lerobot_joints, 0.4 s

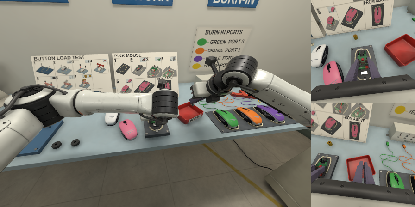R joints 78 46 -61 112 -123 88 50, 578 -185 104, 63 9 -77, 14 -99 0, 6. L joints 91 11 -89 104 -128 99 99, 523 2 47, 64 9 -76, 14 -99 0, 32. Torso joints 208. Base. Head 0 36. Camera 158 0 392, 81 0 -59, 0 -100 0
{"right_j1.pos": 77.6, "right_j2.pos": 45.6, "right_j3.pos": -61.0, "right_j4.pos": 112.2, "right_j5.pos": -122.6, "right_j6.pos": 87.6, "right_j7.pos": 50.4, "right_grip.pos": 4, "left_j1.pos": 91.1, "left_j2.pos": 10.6, "left_j3.pos": -88.8, "left_j4.pos": 104.4, "left_j5.pos": -128.4, "left_j6.pos": 98.7, "left_j7.pos": 98.6, "left_grip.pos": 25, "t1.pos": 207.6, "forward.pos": 0.0, "left.pos": 0.0, "turn_left.pos": 0.0, "pan.pos": 0.0, "tilt.pos": 36.0}

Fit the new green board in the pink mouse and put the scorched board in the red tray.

{"right_j1.pos": 77.6, "right_j2.pos": 45.6, "right_j3.pos": -61.0, "right_j4.pos": 112.2, "right_j5.pos": -122.7, "right_j6.pos": 87.6, "right_j7.pos": 50.4, "right_grip.pos": 5, "left_j1.pos": 91.0, "left_j2.pos": 10.6, "left_j3.pos": -88.7, "left_j4.pos": 104.4, "left_j5.pos": -128.4, "left_j6.pos": 98.7, "left_j7.pos": 98.5, "left_grip.pos": 9, "t1.pos": 207.6, "forward.pos": -0.1, "left.pos": 0.0, "turn_left.pos": 0.0, "pan.pos": 0.0, "tilt.pos": 35.9}
